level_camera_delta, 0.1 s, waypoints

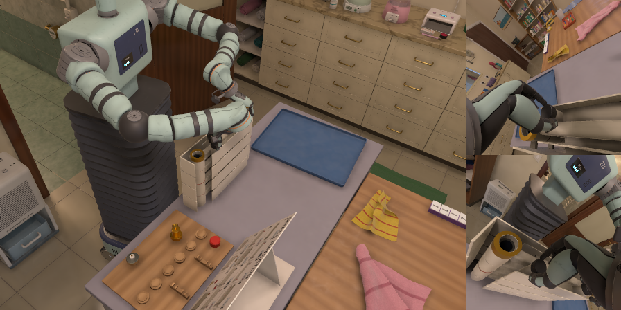R -29 869 956, 0 100 1, -58 -1 82, 19, tips 13 18 104, 13 61 105, 5 36 62. L 70 868 1094, 0 100 -1, -100 0 3, 19, tips 13 -17 104, 13 -61 105, 6 -37 62. Base. Camera 1968, 3 69 72, 100 -4 0

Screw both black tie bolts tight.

R499500500499499500495t500504500i500496500m500500500 L499499500501498500491t500496500i500504500m500500499 B500500500
